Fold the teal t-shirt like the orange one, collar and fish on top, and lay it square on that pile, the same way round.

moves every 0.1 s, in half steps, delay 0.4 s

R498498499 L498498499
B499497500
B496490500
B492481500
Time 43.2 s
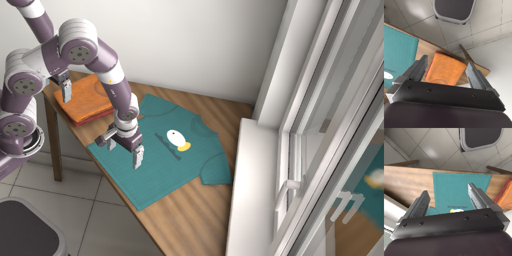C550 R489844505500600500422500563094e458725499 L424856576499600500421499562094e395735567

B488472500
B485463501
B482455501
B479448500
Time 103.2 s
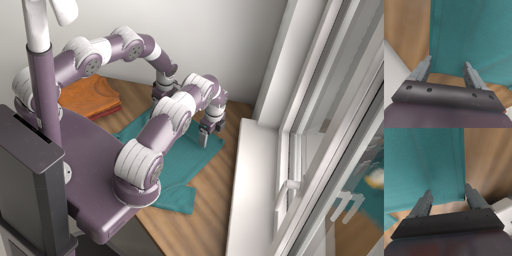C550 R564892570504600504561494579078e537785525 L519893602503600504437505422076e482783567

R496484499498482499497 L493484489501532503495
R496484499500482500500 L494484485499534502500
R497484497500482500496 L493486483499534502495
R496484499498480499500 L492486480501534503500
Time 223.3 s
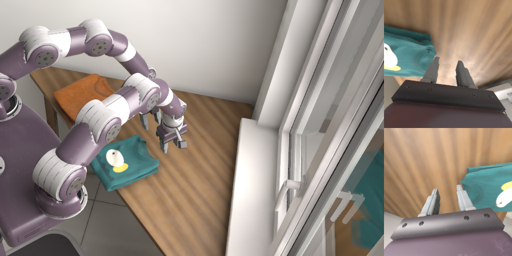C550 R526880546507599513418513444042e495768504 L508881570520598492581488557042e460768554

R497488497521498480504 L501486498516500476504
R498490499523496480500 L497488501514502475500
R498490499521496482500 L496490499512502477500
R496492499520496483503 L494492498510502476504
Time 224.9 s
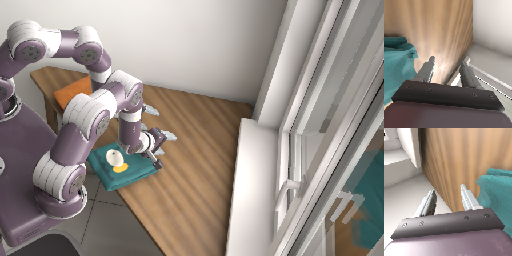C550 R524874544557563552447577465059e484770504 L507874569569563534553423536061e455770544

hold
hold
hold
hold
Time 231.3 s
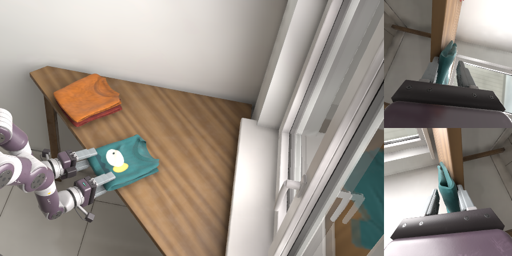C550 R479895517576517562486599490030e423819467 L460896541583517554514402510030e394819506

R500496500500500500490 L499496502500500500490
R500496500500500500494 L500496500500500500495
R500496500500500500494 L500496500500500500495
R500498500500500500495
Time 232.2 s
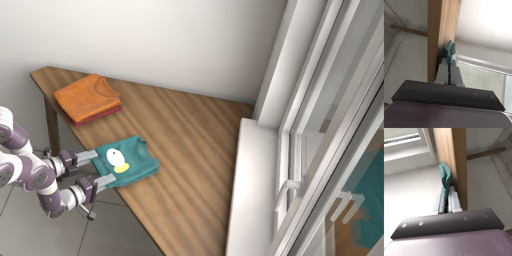C550 R480895518576518562486598490010e424818467 L461895542583518553514402510009e395818506

R498490499 L498492499
R500482500 L498482499
R500476500499500502500 L499476502499500502500
R500472500497500503500 L501472503499500504500
R501468503497502503500 L503468503497500503500
R503466503499502504500 L503466503497500503500
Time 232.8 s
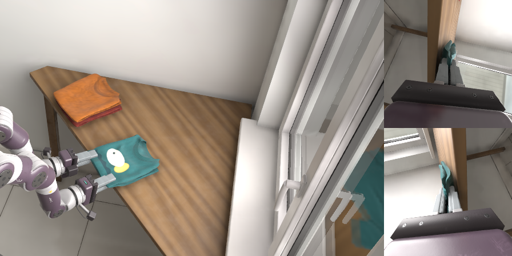C550 R479894518576518562486598490010e424816468 L461894542583518553514402510009e395816506

R505466504498500506500 L503464503496498505500
R506464506496500505500 L505462504498498506500
R509462505496500505500 L509460505498500506500
R509462505496500507500 L510462508496500507500
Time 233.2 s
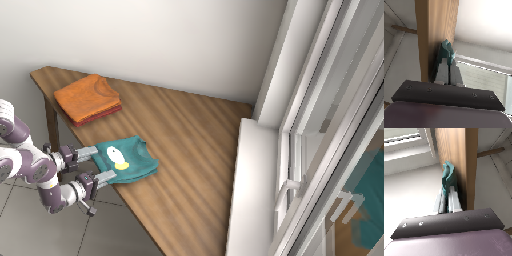C550 R480888518576521562483598488010e425808470 L461888542582521553517402512009e397808507

R512460508495500509500 L514460509493500508500
R514462509492500510500 L514460509492500510500
R516462509492500510500 L516460509494500511500
R517462512495500509500 L515462511495500509500
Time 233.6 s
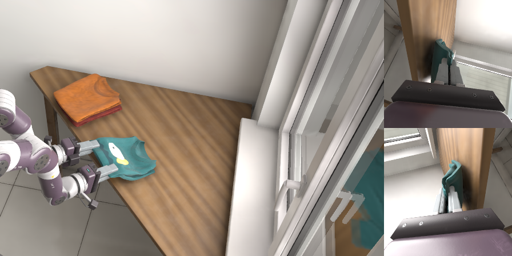C550 R482880520575525561479597486010e427797471 L463880543581525553521403514009e398797508

R517464512495500509500 L517464512495500509500
R519466513493500508500 L519464513494500511500
R521468513493500508500 L521466513494500511500
R520470511495500509500 L521468513493500508500
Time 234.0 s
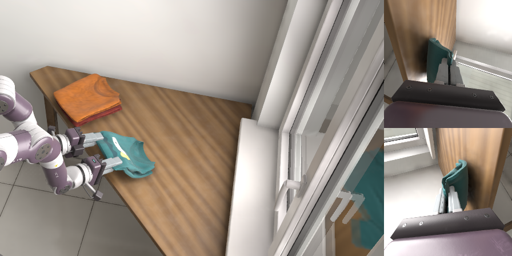C550 R485872522573534560472594481010e429786471 L466872545579534551528406519009e399786510

R518472510495500509500 L519470513493500508500
R519470513495500509500 L519470513496500507500
R519474513495500509500 L517474512496500507500
R517476512496500507500 L518474510496500507500
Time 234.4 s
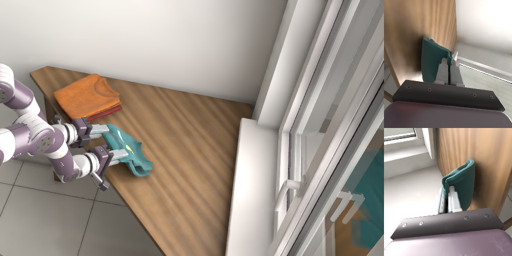C550 R489866524571540558467592478010e430780470 L470866548577540550534409522009e399779511

R516480509496500505500 L516478509496500507500
R514482509496500505500 L514480509
R510484508 L510484508499500504500
R509486505497500503500 L508486507499500504500
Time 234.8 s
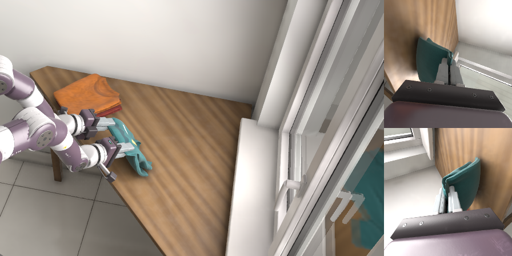C550 R494860527568547557460588474010e432772469 L475860551574547548539412526009e399771513

hold
R500496500 L500496500
hold
hold
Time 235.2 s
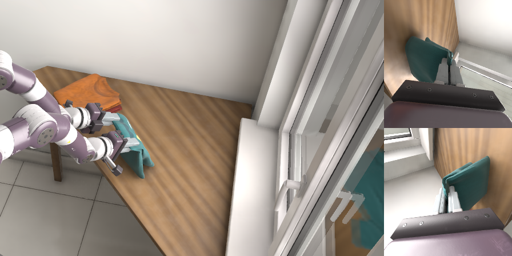C550 R497857529566550556458586472010e433770469 L478856553572551547542414528009e399769514

hold
hold
hold
hold
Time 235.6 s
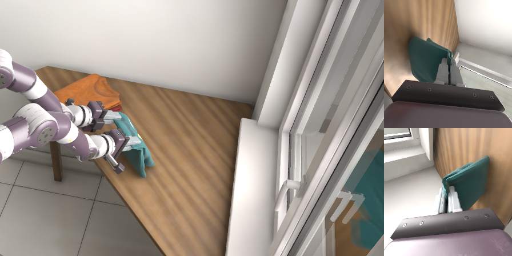C550 R498857530566551555457586471010e433770469 L479856554572551547543414528009e399769514

hold
hold
hold
hold
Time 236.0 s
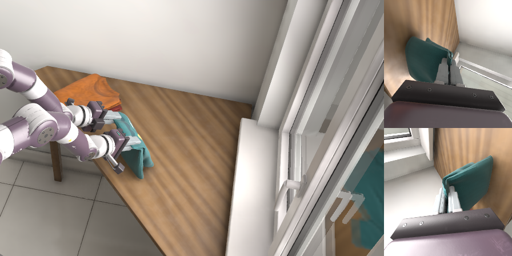C550 R497857530566551555457586471010e433770469 L479856554572551547543414528009e399769514

hold
hold
hold
hold
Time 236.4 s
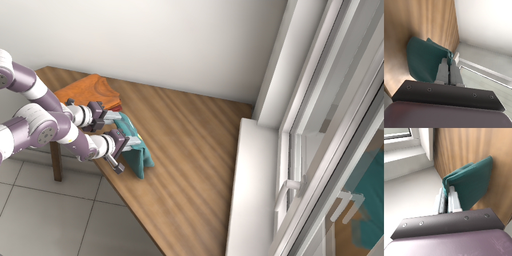C550 R497857530566551555457586471010e433770469 L479856554572551547543414528009e399769514

hold
hold
hold
hold
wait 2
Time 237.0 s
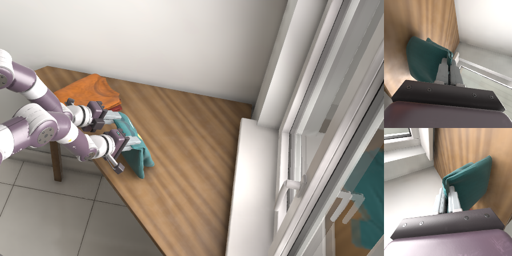C550 R497857530566551555457586471010e433770469 L479856554572551547543414528009e399769514

hold
R498496499 L498496499
R498492499 L500492500
R500486500 L500486500
R502478501 L500478500
R502474501501500498500 L502474501
R504472501 L503472503501500498500
R505470504503500499500 L503472503
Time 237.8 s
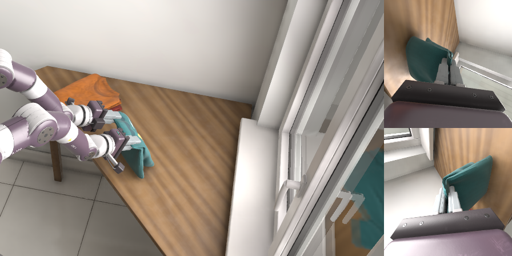C550 R498856530566551555457586471010e433769469 L479855554572551547543414528009e399769514

R507470504 L505472504
R509470505 L507472504
R511472506501500498500 L510470508501500498500
R510474508 L512472508
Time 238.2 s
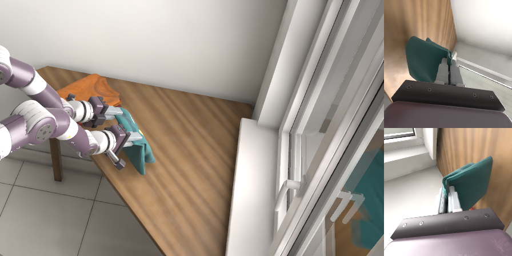C550 R499851530566550556458586472010e432766468 L480850554573550547542414528009e398765514

R510476508501500498500 L512476508503500499500
R512478508501500498500 L510480508
R511482506 L509484505501500498500
R507488504 L507486504
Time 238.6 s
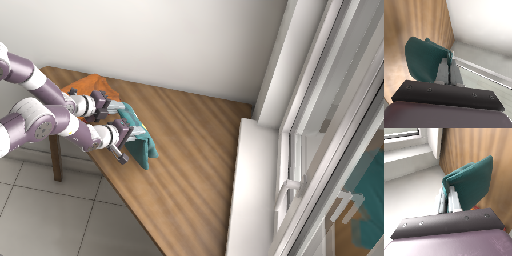C550 R501845532567549556459587473010e432762467 L482844556573550547541413528009e398761514

R504494501 L503492503
L500496500
hold
hold
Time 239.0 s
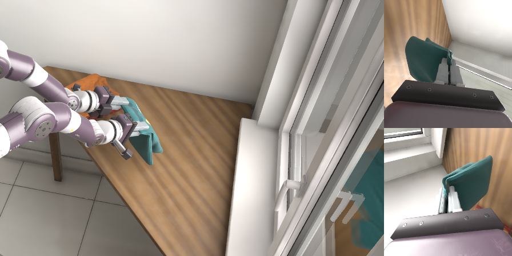C550 R504841534567549556459587473010e432761467 L485840557573549547541413527009e398761515

hold
hold
hold
L496496499
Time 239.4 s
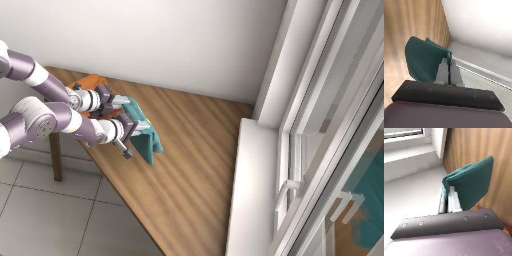C550 R504841534567549556459587473010e433762467 L485840558573549547541413527009e398761515

hold
hold
hold
hold
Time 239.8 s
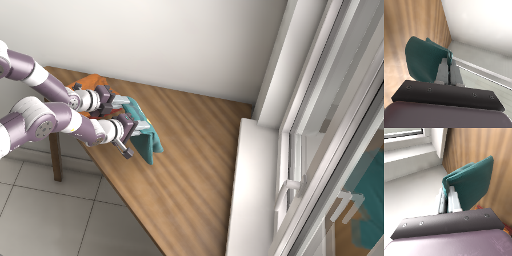C550 R504841534567549556459587473010e433762467 L485840558573549547541413527009e398761515

hold
hold
hold
hold
B500501500
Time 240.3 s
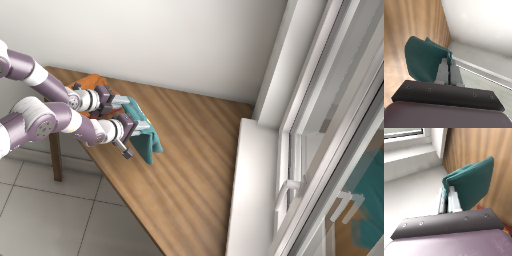C550 R504841534567549556459587473010e433762467 L485840558573549547540413527009e398760515

B502509503
L498498499 B505521507
B507534511
B509545514
R494496506 B511554516
